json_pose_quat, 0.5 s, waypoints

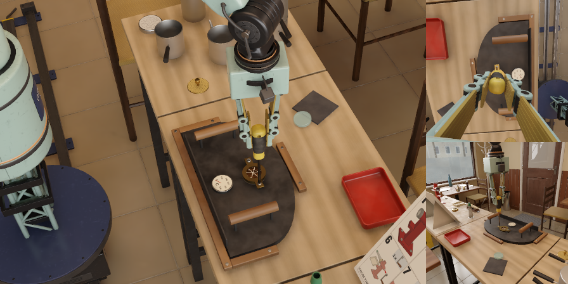R 617 -545 211, 0 0 -100, -98 22 0, 31. Camera 283 -1513 1411, 15 63 -76, 95 -30 -6
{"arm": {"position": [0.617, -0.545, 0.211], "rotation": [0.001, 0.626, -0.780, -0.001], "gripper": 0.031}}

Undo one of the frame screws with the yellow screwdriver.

{"arm": {"position": [0.617, -0.544, 0.208], "rotation": [0.001, 0.888, -0.460, 0.002], "gripper": 0.020}}
